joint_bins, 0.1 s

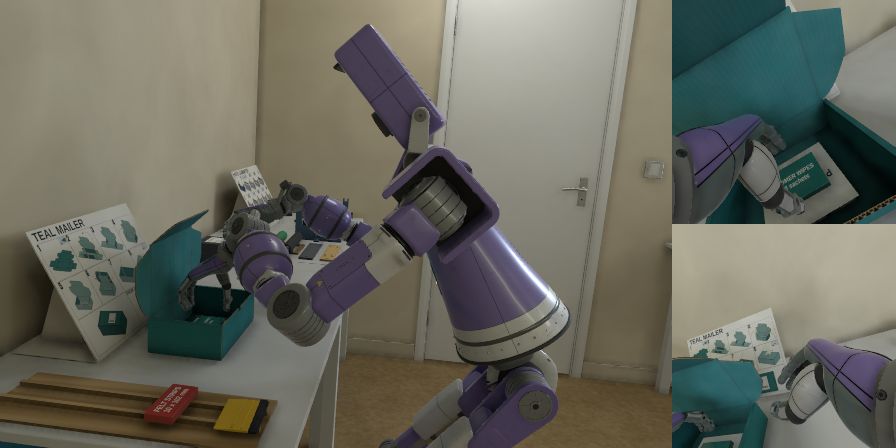R joints 49 43 4 98 76 -63 35, 579 -272 969, 18 80 -57, 98 -21 0, 26, tips 15 26 124, 21 68 125, 4 68 125, -13 67 121. L joints 73 13 -50 99 17 -89 54, 563 -14 858, 0 -10 -99, -100 1 -1, 73, tips 15 -3 124, 21 -90 126, 4 -91 125, -13 -91 121. Torso joints 396. Base. Camera 128 1242 1314, 11 -98 -19, -99 -12 6

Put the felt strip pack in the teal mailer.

128 128 128 128 128 128 128 70 128 128 128 128 128 128 128 128 128 128 128 128 128 135 134 138 134 121 125 193 128 128 128 128 128 128 128 128 128 128 128 128 128 128 128 128
